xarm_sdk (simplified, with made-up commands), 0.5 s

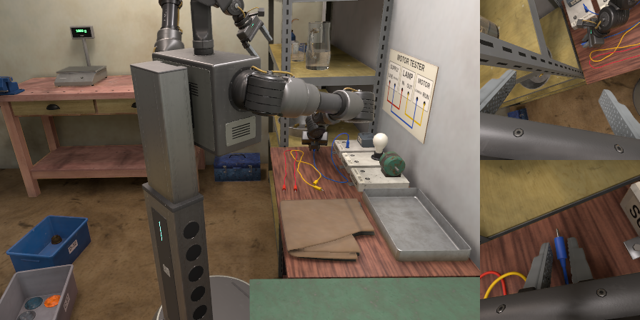R 631 14 16, 51 41 -76, 63 -78 0, 22. L 439 149 470, 59 -18 -79, -80 -27 -53, 110. Base. Camera -604 -981 672, 57 71 -41, 77 -63 -3
right.set_servo_cartesian([630.7, 14.1, 15.7, 179.7, -41.0, 39.4])
right.set_gripper_position(167)
left.set_servo_cartesian([439.1, 149.3, 469.9, -145.9, -17.8, -82.8])
left.set_gripper_position(850)
base.move(0.0, 0.0, 0.0)

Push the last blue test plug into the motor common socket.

right.set_servo_cartesian([630.3, 13.4, 20.0, 180.1, -40.9, 38.9])
right.set_gripper_position(0)
left.set_servo_cartesian([439.4, 149.4, 469.8, -145.9, -17.8, -82.8])
